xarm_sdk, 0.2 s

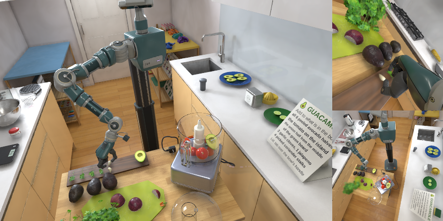R 396 -443 45, 1 0 -100, 30 -95 0, 17, tips 17 24 106, 17 69 108, 6 44 74, -10 40 66, -21 39 60. Base. Camera 1235 -526 886, -73 39 -56, 51 86 -7
arm.set_servo_cartesian([395.6, -442.8, 45.0, 180.0, -0.3, 17.4])
arm.set_gripper_position(152)
arm.move_thumb(17.0, 24.4, 106.5)
arm.move_index(17.3, 69.4, 107.7)
arm.move_middle(6.1, 43.5, 74.3)
arm.move_ring(-9.9, 39.9, 66.4)
arm.move_little(-21.3, 39.3, 59.9)
base.move(0.0, 0.0, 0.0)

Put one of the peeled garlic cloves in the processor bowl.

arm.set_servo_cartesian([392.8, -443.2, 12.0, 180.0, -0.3, 20.5])
arm.set_gripper_position(153)
arm.move_thumb(17.0, 24.1, 106.6)
arm.move_index(17.3, 69.6, 107.7)
arm.move_middle(6.1, 43.5, 74.4)
arm.move_little(-21.0, 39.4, 60.0)
